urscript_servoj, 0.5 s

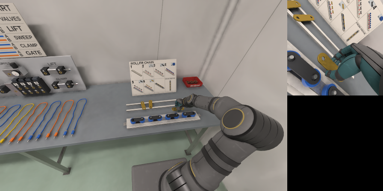R joints 74 27 50 115 -5 14 -29, 484 -169 73, 1 0 -100, 100 0 1, 24, tips 13 20 105, 17 57 105, 3 57 105. Torso joints 552. Base. Head -8 43. Camera 22 147 670, 72 -10 -68, -14 -99 0
servoj([1.2882, 0.4793, 0.8737, 1.9992, -0.0854, 0.2524, -0.5080])
rq_move(178)
set_thumb([0.013, 0.020, 0.105])
set_index([0.017, 0.057, 0.105])
set_middle([0.003, 0.057, 0.105])
set_torso([0.552])
set_base([0.000, 0.000, 0.0000])
set_head([-0.1380, 0.7517])

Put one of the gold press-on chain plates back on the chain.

servoj([1.4897, 0.5225, 0.9826, 2.0864, -0.0770, 0.2210, -0.6392])
rq_move(224)
set_thumb([0.014, 0.033, 0.102])
set_index([0.017, 0.048, 0.103])
set_middle([0.003, 0.052, 0.104])
set_base([0.000, 0.000, 0.0001])
